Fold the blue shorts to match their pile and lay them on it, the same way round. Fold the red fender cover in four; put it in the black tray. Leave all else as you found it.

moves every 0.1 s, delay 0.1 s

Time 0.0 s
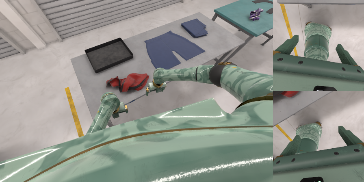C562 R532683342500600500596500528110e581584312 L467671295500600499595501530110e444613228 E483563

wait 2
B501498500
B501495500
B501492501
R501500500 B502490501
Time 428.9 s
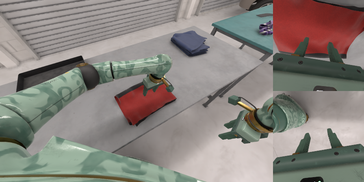C554 R590616282494600506571500570050e634554219 L516627339487599504414491450054e454571317 E514554

hold
hold
R500499499
B502498500
B507495500
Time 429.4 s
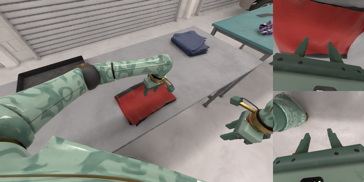C554 R591616281494600506571500571050e634554218 L516627339487599504413491451054e454571316 E514554

B512491500
B516488500
B520486500
B523484500
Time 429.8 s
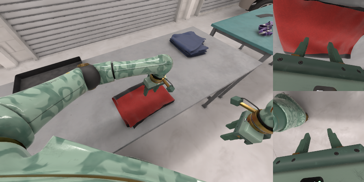C554 R591615281494600506571500571050e634554218 L516627339487599504413491451054e454571316 E514554

B524482499
B525481499
B526481500
B525481500
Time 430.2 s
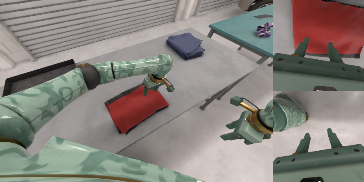C554 R591616281494600506571500571050e634554218 L516627339487599504413491451054e454571316 E514554

B524482500
B521484500
B518487500
B514490499
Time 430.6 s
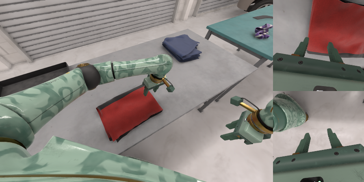C554 R591616281494600506571501571050e633554218 L516627339487599504413491451054e454571316 E514554

B509494499
B504497500
hold
hold
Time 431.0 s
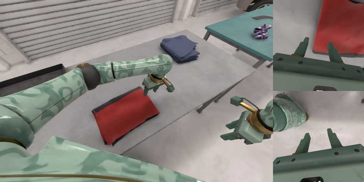C554 R591616281494600506571501571050e633554218 L516627338487599504413491451054e454571316 E514554

hold
hold
L497504498499500498500
L493510496497499497500
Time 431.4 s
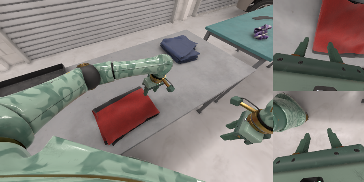C554 R591616281494600506571500571050e634554218 L516627339487599504413491451054e454571316 E514554

L492516496495499495500
L493520495494499494500
L495520496
L497519498
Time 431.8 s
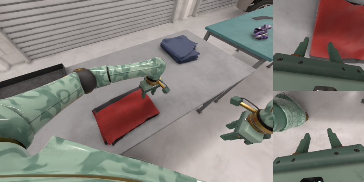C554 R591616281494600506571500571050e634554218 L513634337494600498413493451054e449576315 E514554

L499515499
L500511499
L500505500
hold
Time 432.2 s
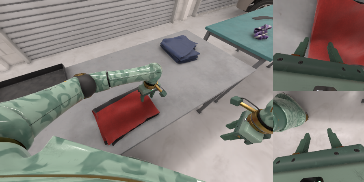C554 R591616281494600506571500571050e634554218 L513641336494600497413494450054e449579313 E514554

hold
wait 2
L500501499
L500504500
L500508500
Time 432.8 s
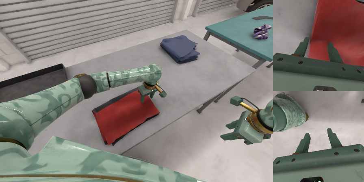C554 R591616281494600506571500571050e634554218 L513642336494600497413494451054e449580313 E514554

L501509500
L501509500
L500507500
L500504499
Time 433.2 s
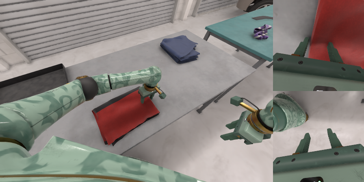C554 R591616281494600506571500571050e634554218 L513645337494600497413494450054e450581311 E514554

L500504499
hold
L500503499
hold
hold
L500502499
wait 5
L500503499499500500497
L499503498
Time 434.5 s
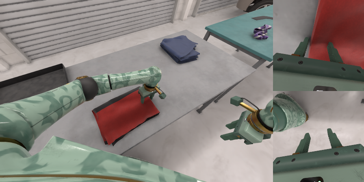C554 R591615281494600506571500571050e634554218 L513645337494600497413494450054e450581311 E514554

L498502498500500500496
L497502498
L497503498500500500497
hold
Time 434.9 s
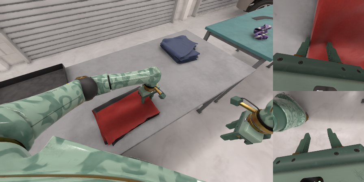C554 R591616281494600506571500571050e634554218 L513645336495600497413494450047e449581311 E514554

L498502498500500500497
L497502498
L497503498499500500496
L497503498499500501500
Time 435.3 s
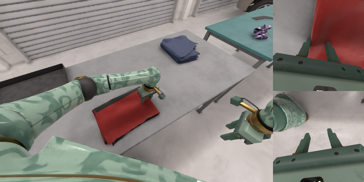C554 R591616281494600506571500571050e634554218 L512645336494600497413494450042e449582311 E514554

L497503499500500501496
L497502499
L497502499500500500496
L497503499499500501500
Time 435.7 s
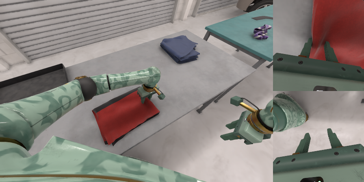C554 R591616281494600506571500571050e634554218 L511645336493600496413492451035e448581312 E514554

L497503499499500501496
L497503498
L497503498500500501496
L497502498
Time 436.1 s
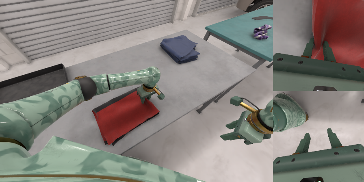C554 R591616281494600506571500571050e634554218 L510645335492600495414491451028e448581312 E514554

L497503499499500501496
L497503499499500501500
L497502499499500502496
L496502498499500502500
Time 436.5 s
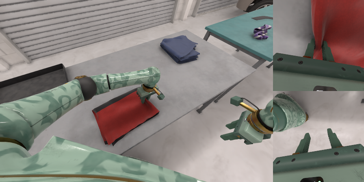C554 R591616281494600506571500571050e634554218 L510645335491599495414489451021e448581312 E514554

L497503498499500502496
L497502498499500502500
L498503499499500502492
L498503499499500501493
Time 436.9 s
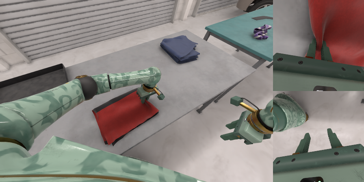C554 R591615281494600506571500571050e634554218 L509645334488599493414486451015e449581312 E514554

L499503499500500500494
L499503499500500500494
L499503499500500500495
L499503500500500500495
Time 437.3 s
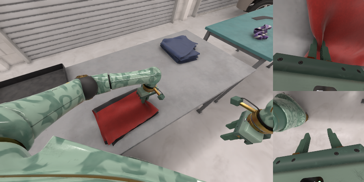C554 R591616281494600506571500571050e634554218 L509645334487599493414485451010e450581312 E514554

L499503500500500500495
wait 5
L498496499500500499500
L496488498
L495478497501499499500
